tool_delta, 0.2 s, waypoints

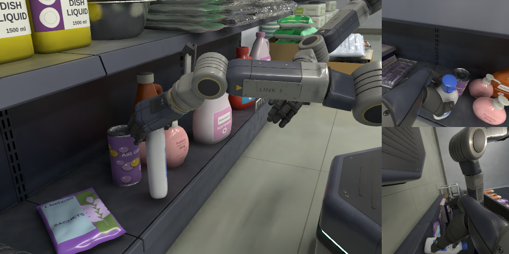R 194 281 755, -64 74 -19, -3 -28 -96, 96, tips 15 -12 123, 21 105 125, 4 106 126, -12 107 121, -28 104 102. L -95 295 753, -7 77 64, 99 -1 13, 39, tips 16 -19 124, 21 -72 125, 4 -73 125, -12 -72 122, -27 -88 110. Camera 487, -1 37 93, 100 2 0

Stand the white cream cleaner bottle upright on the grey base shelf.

R500500500500500500500t500500500i500501500m500500500r500500500l500500500 L498488509501501500485t503468490i499518495m500511496r500504499l500499500
